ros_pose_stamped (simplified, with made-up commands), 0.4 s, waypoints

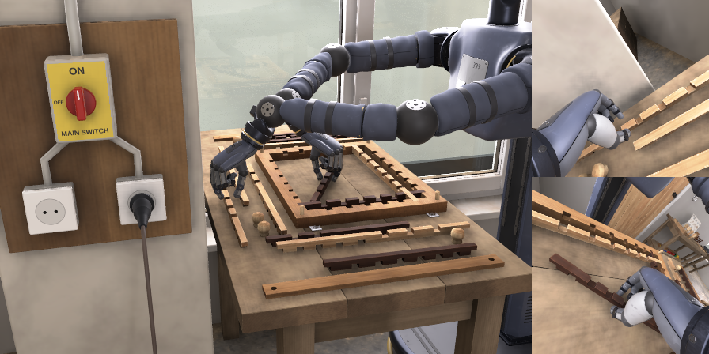R 491 -21 17, 0 0 -100, -88 47 0, 11, tips 15 28 124, 15 65 126, 6 44 74, -10 40 66, -21 39 60. L 768 93 44, 0 0 -100, -100 0 0, 11, tips 15 -29 124, 15 -65 125, 7 -43 74, -10 -40 66, -21 -39 60. Base. Camera 932 1355 587, -18 -91 -37, -98 20 -2
right_pose: {position: {x: 0.4906, y: -0.0213, z: 0.0168}, orientation: {x: 0.513, y: -0.858, z: 0.000, w: 0.000}}
right_gripper: {position: 0.0109}
right_thumb: {thumb_x: 0.0149, thumb_y: 0.0284, thumb_z: 0.1242}
right_index: {index_x: 0.0150, index_y: 0.0650, index_z: 0.1259}
right_middle: {middle_x: 0.0062, middle_y: 0.0437, middle_z: 0.0741}
right_ring: {ring_x: -0.0097, ring_y: 0.0400, ring_z: 0.0658}
right_little: {little_x: -0.0211, little_y: 0.0389, little_z: 0.0597}
left_pose: {position: {x: 0.7678, y: 0.0933, z: 0.0437}, orientation: {x: 0.707, y: -0.707, z: 0.000, w: 0.001}}
left_gripper: {position: 0.0109}
left_thumb: {thumb_x: 0.0151, thumb_y: -0.0286, thumb_z: 0.1243}
left_index: {index_x: 0.0149, index_y: -0.0654, index_z: 0.1250}
left_middle: {middle_x: 0.0067, middle_y: -0.0435, middle_z: 0.0737}
left_ring: {ring_x: -0.0100, ring_y: -0.0398, ring_z: 0.0657}
left_little: {little_x: -0.0211, little_y: -0.0388, little_z: 0.0597}
base: {forward: 0.0000, left: 0.0000, turn_left: 0.000}

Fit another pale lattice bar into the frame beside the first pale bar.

right_pose: {position: {x: 0.4906, y: -0.0214, z: 0.0169}, orientation: {x: 0.510, y: -0.860, z: 0.002, w: 0.000}}
right_gripper: {position: 0.0027}
right_thumb: {thumb_x: 0.0149, thumb_y: 0.0334, thumb_z: 0.1243}
right_index: {index_x: 0.0161, index_y: 0.0570, index_z: 0.1250}
right_middle: {middle_x: 0.0061, middle_y: 0.0437, middle_z: 0.0743}
right_ring: {ring_x: -0.0097, ring_y: 0.0400, ring_z: 0.0652}
right_little: {little_x: -0.0213, little_y: 0.0394, little_z: 0.0594}
left_pose: {position: {x: 0.7677, y: 0.0935, z: 0.0442}, orientation: {x: 0.712, y: -0.702, z: -0.002, w: 0.000}}
left_gripper: {position: 0.0107}
left_thumb: {thumb_x: 0.0152, thumb_y: -0.0290, thumb_z: 0.1244}
left_index: {index_x: 0.0148, index_y: -0.0652, index_z: 0.1249}
left_middle: {middle_x: 0.0066, middle_y: -0.0431, middle_z: 0.0731}
left_ring: {ring_x: -0.0100, ring_y: -0.0400, ring_z: 0.0647}
left_little: {little_x: -0.0208, little_y: -0.0387, little_z: 0.0597}
base: {forward: 0.0000, left: 0.0000, turn_left: -0.001}
